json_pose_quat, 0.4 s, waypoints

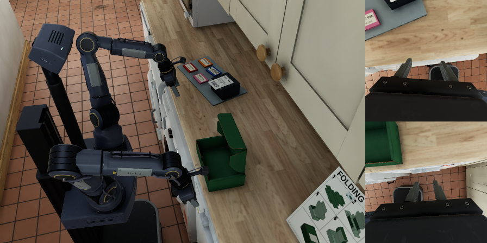R 417 -322 132, 31 3 -95, 9 -100 0, 36. L 418 317 134, 31 -3 -95, -9 -100 0, 72. Base. Camera 349 -984 1164, 5 72 -69, 99 -11 -5
{"right": {"position": [0.417, -0.322, 0.132], "rotation": [0.008, -0.987, -0.042, -0.158], "gripper": 0.036}, "left": {"position": [0.418, 0.317, 0.134], "rotation": [0.008, 0.987, -0.042, 0.157], "gripper": 0.072}, "base": [0.000, 0.000, 0.000]}

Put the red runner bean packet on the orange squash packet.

{"right": {"rotation": [0.007, -0.987, -0.042, -0.158]}, "left": {"position": [0.418, 0.316, 0.134]}, "base": [-0.011, 0.121, -0.083]}
